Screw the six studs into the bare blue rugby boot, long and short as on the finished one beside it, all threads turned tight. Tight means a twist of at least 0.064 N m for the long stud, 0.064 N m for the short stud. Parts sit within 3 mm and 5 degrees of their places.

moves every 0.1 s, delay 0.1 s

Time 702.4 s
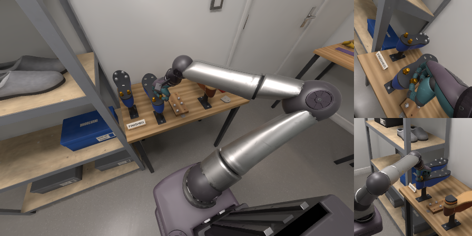C553 R485614364500600500422500563005t518532606i518560608m507545562r490543556l478541551e583556302

R501501499500520500500
R501501498500538499500e452446453
R502501498500552499500
R502501497500559500500
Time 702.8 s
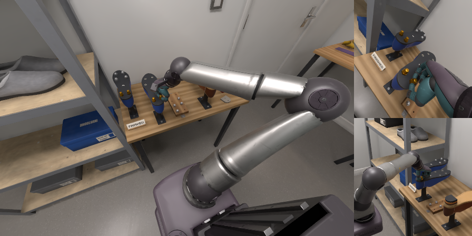C553 R485614364500600500434500575005t518532606i518560608m507545562r490543556l478541551e577548295

R502501497500563500500e399451445
R501501497501566500500
R501501497501568500500t499507497
R501501497501568500500
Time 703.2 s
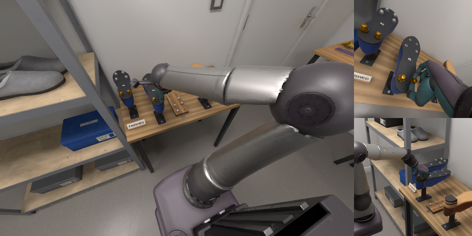C553 R485614364500600499495501600005t519532606i518560608m507545562r490543556l478541551e547531277

R501501497501561500500e381506470
R501500497501543500500
R501498498
R501497498500509500500
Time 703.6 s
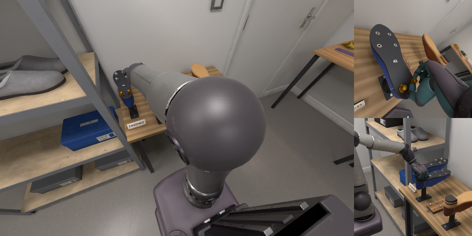C553 R486614364500600500559500581006t518532606i518560608m507545562r490543556l478541551e512530267

hold
hold
hold
R501499499
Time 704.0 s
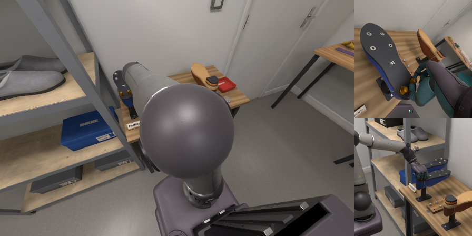C553 R486614363500600500565500576005t518532607i518560608m507545562r490543556l478541551e507531266

R500501499500497500500t500503499i501496498
R500501499500482500500t500499500i500501500
R500500499500466500500t500497500i500503500
R501500500499452500500t500495500i500505500e601493527
R500501501499442500500t499494501i499505500m500499504r500499502l500498502e618503538
